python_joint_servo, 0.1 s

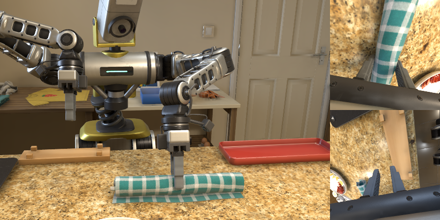R joints 139 41 -118 125 -76 74 -8, 388 -149 132, 33 -3 -94, -94 10 -34, 24. L joints 103 18 -110 67 94 -66 -47, 619 100 30, 34 -3 -94, 93 -10 35, 46. Torso joints 370. Base. Camera 1312 -84 415, -94 21 -28, 21 98 2
right.servo_j([2.433, 0.717, -2.062, 2.185, -1.326, 1.284, -0.142])
right.gripper.move(0.024)
left.servo_j([1.795, 0.313, -1.916, 1.164, 1.635, -1.145, -0.817])
left.gripper.move(0.046)
torso.move(0.370)
base.move(0.000, 0.000, 0.000)

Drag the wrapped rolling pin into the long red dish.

right.servo_j([2.434, 0.718, -2.062, 2.187, -1.326, 1.285, -0.141])
left.servo_j([1.824, 0.328, -1.901, 1.191, 1.642, -1.175, -0.811])
left.gripper.move(0.030)
